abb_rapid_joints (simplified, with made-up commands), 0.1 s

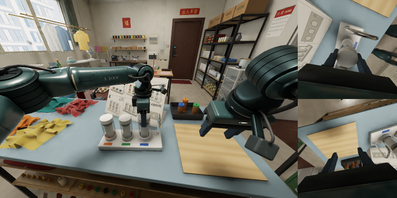R joints 124 64 -87 140 -75 99 -93, 318 -227 204, 34 -7 -94, 20 98 0, 63. L joints 109 8 -98 77 -71 89 -26, 475 -19 145, 0 0 -100, -100 6 0, 55. Torso joints 296. Base. Head -5 28. Camera 120 -8 433, 88 -8 -46, -9 -100 0
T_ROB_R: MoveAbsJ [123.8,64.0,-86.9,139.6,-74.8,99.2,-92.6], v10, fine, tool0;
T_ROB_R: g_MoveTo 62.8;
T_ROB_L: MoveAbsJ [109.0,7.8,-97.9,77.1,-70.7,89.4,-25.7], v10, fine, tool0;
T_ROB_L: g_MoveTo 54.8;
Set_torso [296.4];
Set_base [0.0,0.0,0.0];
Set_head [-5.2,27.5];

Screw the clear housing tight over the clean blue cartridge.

T_ROB_R: MoveAbsJ [123.8,64.0,-86.9,139.6,-74.9,99.2,-92.6], v10, fine, tool0;
T_ROB_L: MoveAbsJ [106.9,8.0,-95.1,76.4,-72.7,91.3,-52.2], v150, fine, tool0;
T_ROB_L: g_MoveTo 44.8;
